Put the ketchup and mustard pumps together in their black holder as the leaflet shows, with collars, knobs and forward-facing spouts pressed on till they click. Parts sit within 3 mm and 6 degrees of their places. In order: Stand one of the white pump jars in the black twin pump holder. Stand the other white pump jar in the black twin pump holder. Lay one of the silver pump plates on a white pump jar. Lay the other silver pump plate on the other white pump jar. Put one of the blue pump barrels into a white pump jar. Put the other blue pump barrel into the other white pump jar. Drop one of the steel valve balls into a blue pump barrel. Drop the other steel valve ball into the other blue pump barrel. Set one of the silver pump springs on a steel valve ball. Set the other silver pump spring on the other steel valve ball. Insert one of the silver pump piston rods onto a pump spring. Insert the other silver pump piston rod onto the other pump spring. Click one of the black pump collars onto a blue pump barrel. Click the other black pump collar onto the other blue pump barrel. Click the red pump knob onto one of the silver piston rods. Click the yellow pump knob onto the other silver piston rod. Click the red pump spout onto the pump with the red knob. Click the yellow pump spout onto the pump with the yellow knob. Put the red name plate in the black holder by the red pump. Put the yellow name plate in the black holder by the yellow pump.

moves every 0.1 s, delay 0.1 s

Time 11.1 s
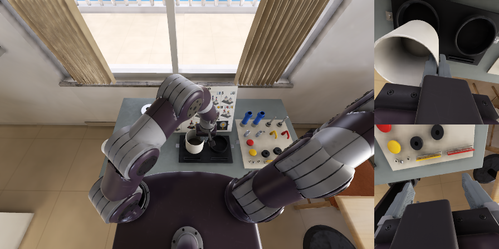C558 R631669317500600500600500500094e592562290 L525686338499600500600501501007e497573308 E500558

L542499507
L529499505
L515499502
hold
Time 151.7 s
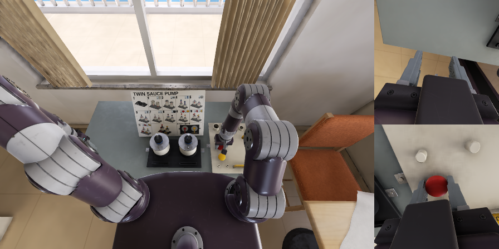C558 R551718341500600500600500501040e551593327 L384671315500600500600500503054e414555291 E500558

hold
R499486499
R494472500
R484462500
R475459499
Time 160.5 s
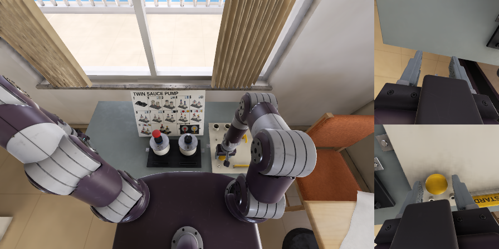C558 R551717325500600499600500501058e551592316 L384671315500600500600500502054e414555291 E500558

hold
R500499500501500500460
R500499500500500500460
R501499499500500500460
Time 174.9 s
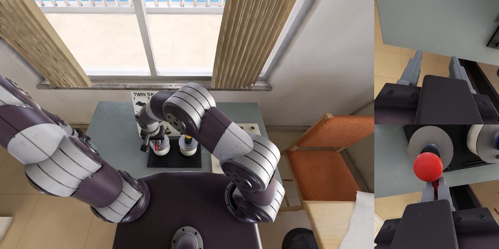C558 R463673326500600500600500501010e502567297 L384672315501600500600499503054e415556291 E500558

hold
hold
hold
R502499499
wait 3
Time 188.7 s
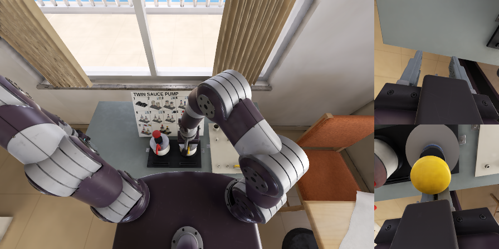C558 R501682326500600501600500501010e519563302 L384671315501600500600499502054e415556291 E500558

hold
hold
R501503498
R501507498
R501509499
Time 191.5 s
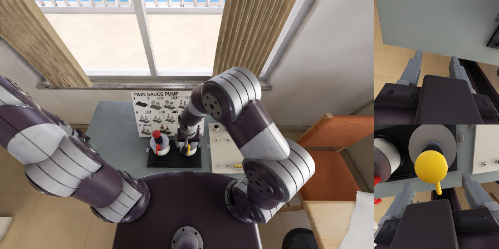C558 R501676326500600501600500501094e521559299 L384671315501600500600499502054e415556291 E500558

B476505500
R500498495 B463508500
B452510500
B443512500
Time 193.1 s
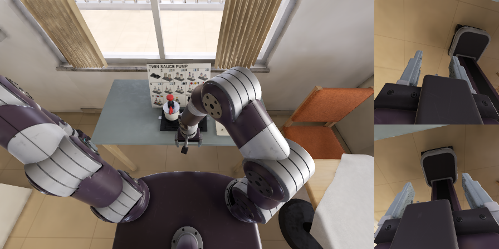C558 R501676326500600501600500501094e521559299 L384671315500600500600500502054e415556291 E500558

hold
hold
hold
hold
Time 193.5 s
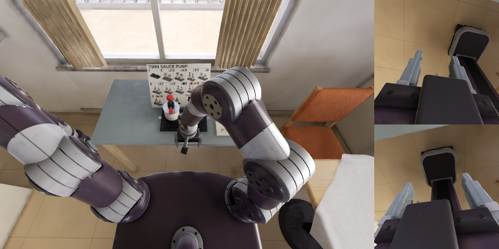C558 R501676326500600501600500501094e521559299 L384671315501600500600499503054e415556292 E500558

hold
R502500502
R505502510502500501500
R512505523505501501500
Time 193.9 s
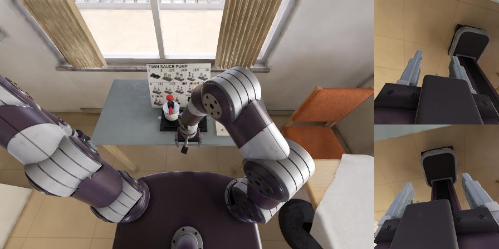C558 R501677326500600501600500501094e521559299 L384671315501600500600499502054e415556291 E500558

R521508537507501501500
R530511549510501501500
R541514559512501502500
R553516565514502502500e529519532
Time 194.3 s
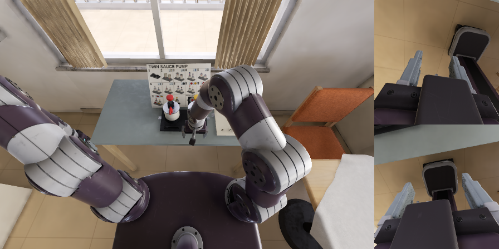C558 R511681344498599512600502500094e526563306 L384671315501600500600499503054e415556291 E500558

R566517567516502501500e538522533
R579519564517501500500
R590519556517501500500
R599517547517501499500e565531515 Le499500500
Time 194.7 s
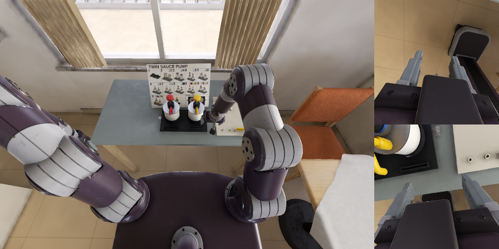C558 R538690370497595532600504499094e541571321 L384672315501600500600499502054e415556291 E500558

R605517535518500499500e570533504
R604517518517500498500e571535496 Le499501500
R599517503516500498500e568534489 Le499500501
R591517491515501498500
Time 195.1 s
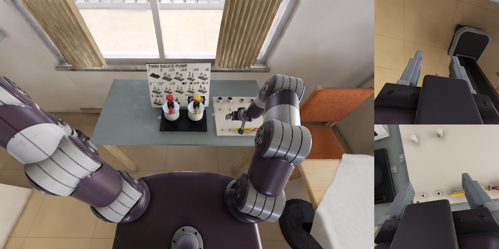C558 R574696382497587550600504500094e568584325 L383671315501600500600499503054e414556291 E500558

R580516482513501498500
R568514476511501498500
R555511474510500498500
R542509475508500498500
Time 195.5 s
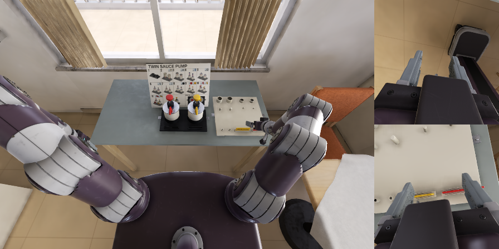C558 R610704376498576565600502501094e592596317 L383671315500600500600500502054e413556291 E500558

R529507480506501499500
R517504486
R507501493
R502499498
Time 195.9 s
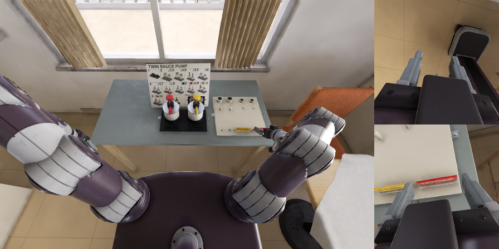C558 R621707369499571570600501501094e602603310 L383671315500600500600500503054e413556292 E500558

hold
hold
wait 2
R499499499
R498499499
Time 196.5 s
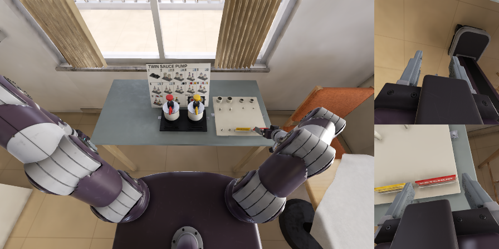C558 R621707369500571570600500500094e603603310 L383671315500600500600500502054e414556291 E500558

hold
hold
hold
R499507505
R499515511
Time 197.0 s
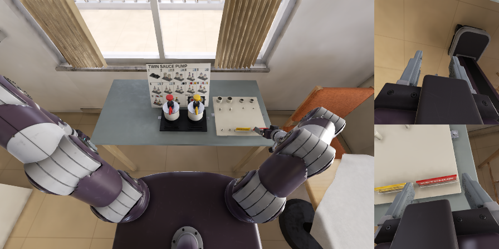C558 R621707369500571570600500500094e603603310 L383671315500600500600500502054e414556291 E500558

R499518514
R500515512
R500508507
hold
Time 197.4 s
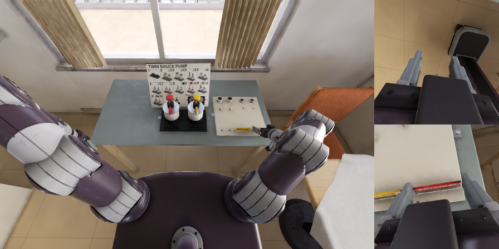C558 R621713374499571570600500501094e602610313 L383671315500600500600500503054e414556291 E500558

R500498499501500499500
R499499499501500499460
R500499500500500500460
R500499500500500500490
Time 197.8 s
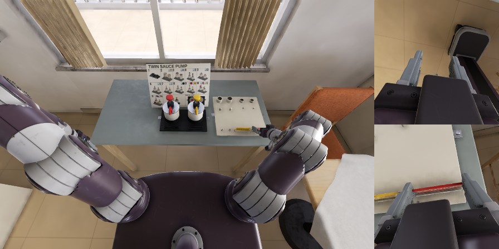C558 R620714375500571571600500501089e601611313 L383671315500600500600500503054e414556291 E500558

R500499499500500500490
R500499499500500500490
hold
hold
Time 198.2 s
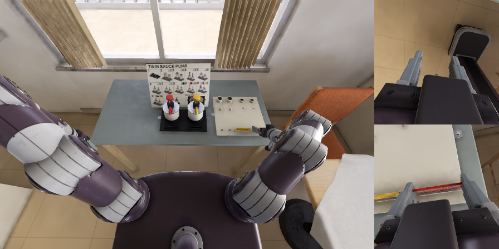C558 R620714375499571570600500501089e601611313 L383671315500600500600500502054e414556291 E500558

hold
hold
R500491500
R500483499
R498481494
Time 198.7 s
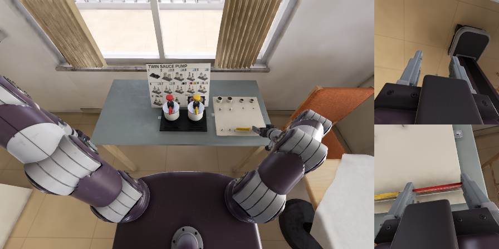C558 R620713375499571570600500501089e601610313 L383671315500600500600500503054e414556291 E500558

R496484487
R489490477
R480495471
R467498477
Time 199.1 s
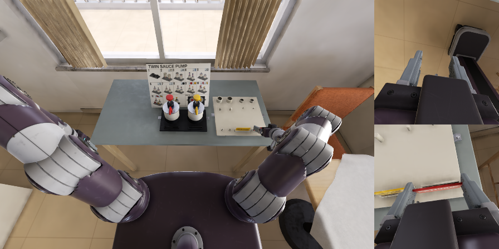C558 R619707370500571570600500501089e601602311 L383671315500600500600500503054e414556291 E500558

R456498488
R447499496
R443499499
R441500499
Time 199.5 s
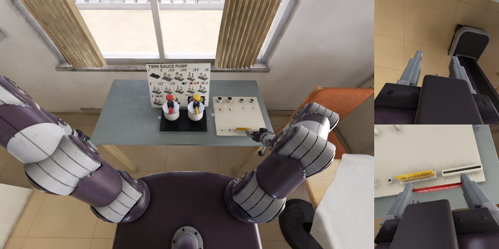C558 R602706364500571570600500500089e594598312 L383671315500600500600500502054e414556292 E500558

R441499499
R441499499
R441499499
R442499499
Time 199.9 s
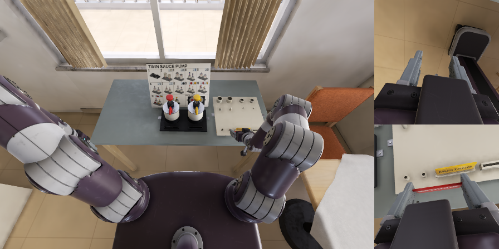C558 R577706363500571570600500501089e577597319 L384671315500600500600500503054e414556291 E500558

R442499499
R442500499500500500500
R442500499
R443499500
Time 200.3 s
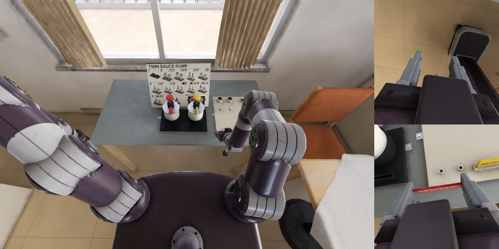C558 R553706363500571570600500500089e554597324 L384671315500600500600500503054e414556291 E500558

R443499500501499500500
R442499500
R442499500500499500500
R442499500
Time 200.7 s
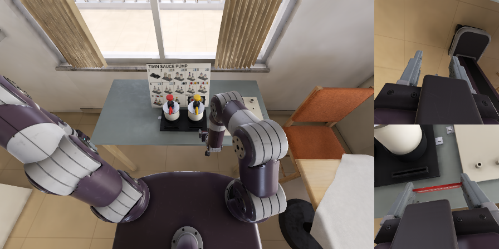C558 R528706363500570571600500500089e529597322 L384671315500600500600500503054e414556291 E500558

R443499500
R443499500500500500500
R443499501
R444500503500499500500
